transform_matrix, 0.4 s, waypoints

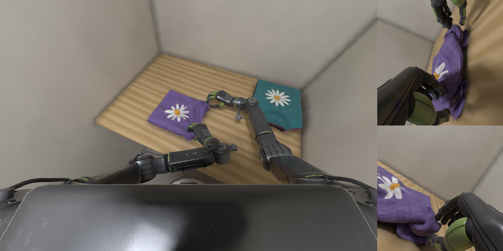R 583 -132 57, 26 59 -77, 41 65 64, 26, tips 15 26 124, 21 67 125, 4 67 125, -13 68 122, -27 70 109. L 376 -30 56, 22 49 -84, -95 -8 -29, 26, tips 15 -26 124, 21 -67 126, 4 -67 125, -13 -68 122, -27 -70 110. Base. Head 0 60. Camera 90 -2 647, 50 0 -87, 0 -100 0
right matrix: -0.873 0.409 0.265 0.583 0.483 0.651 0.586 -0.132 0.067 0.639 -0.766 0.057; gripper: 0.026; thumb: 0.015 0.026 0.124; index: 0.021 0.067 0.125; middle: 0.004 0.067 0.125; ring: -0.013 0.068 0.122; little: -0.027 0.070 0.109
left matrix: 0.216 -0.952 0.215 0.376 -0.865 -0.084 0.495 -0.030 -0.453 -0.293 -0.842 0.056; gripper: 0.026; thumb: 0.015 -0.026 0.124; index: 0.021 -0.067 0.126; middle: 0.004 -0.067 0.125; ring: -0.013 -0.068 0.122; little: -0.027 -0.070 0.110
base: 0.000 0.000 0.000
head: -0.001 1.046

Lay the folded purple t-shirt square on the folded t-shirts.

right matrix: -0.867 0.457 0.199 0.550 0.495 0.748 0.441 -0.175 0.053 0.481 -0.875 0.059; gripper: 0.027; thumb: 0.015 0.025 0.124; index: 0.021 0.068 0.126; middle: 0.004 0.069 0.125; ring: -0.013 0.069 0.122; little: -0.027 0.071 0.109
left matrix: 0.143 -0.978 0.151 0.364 -0.937 -0.085 0.339 -0.083 -0.318 -0.190 -0.929 0.057; gripper: 0.027; thumb: 0.015 -0.025 0.124; index: 0.021 -0.069 0.126; middle: 0.004 -0.069 0.125; ring: -0.013 -0.069 0.122
head: -0.003 1.045
